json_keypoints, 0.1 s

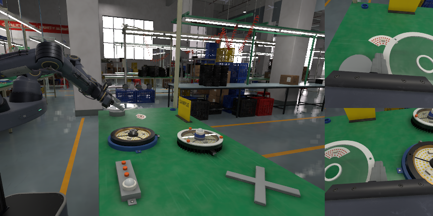R 637 90 121, 80 16 -57, 20 -98 2, 0. L 584 325 120, 79 21 -57, 24 -97 -2, 0. Base. Camera 779 -1024 385, 9 97 -22, 100 -9 3
{"right": {"points": [540.2, 70.7, 189.5, 634.7, 99.4, 120.6, 638.8, 79.9, 120.9]}, "left": {"points": [488.6, 300.0, 188.9, 586.0, 315.0, 119.7, 581.3, 334.5, 120.1]}, "base": [0.0, 0.0, 0.000]}

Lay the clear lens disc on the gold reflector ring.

{"right": {"points": [556.2, 22.5, 191.7, 648.7, 57.2, 122.8, 653.8, 37.9, 122.8]}, "left": {"points": [498.1, 242.0, 191.0, 595.4, 258.3, 122.0, 590.2, 277.6, 122.1]}, "base": [-0.1, 0.1, 0.000]}
